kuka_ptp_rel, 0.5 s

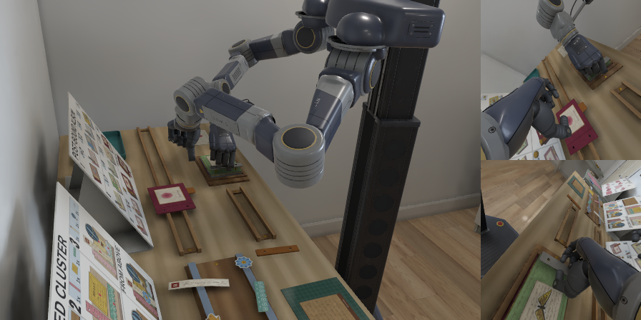R joints 40 67 -108 101 87 -50 -48, 351 -24 34, 5 -2 -100, -23 97 -4, 7, tips 17 30 106, 18 61 108, 6 44 66, -10 42 58, -21 41 53. L joints 54 71 -87 99 93 -63 -40, 453 109 142, 5 -3 -100, -19 98 -4, 26, tips 16 -18 106, 16 -75 108, 6 -44 74, -10 -40 66, -21 -39 60. Torso joints 589. Base. Camera 389 1139 639, -6 -89 -44, -100 5 4

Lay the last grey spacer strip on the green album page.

R: PTP_REL {A1 -0.23, A2 -0.09, A3 -0.93, A4 -0.68, A5 0.15, A6 1.01, A7 -0.53}
R: GRIP(4.5)
L: PTP_REL {A1 -0.01, A2 -0.09, A3 -0.09, A4 -0.08, A5 -0.06, A6 0.07, A7 -0.09}
L: GRIP(26.3)
SET_torso({t1 0.8})
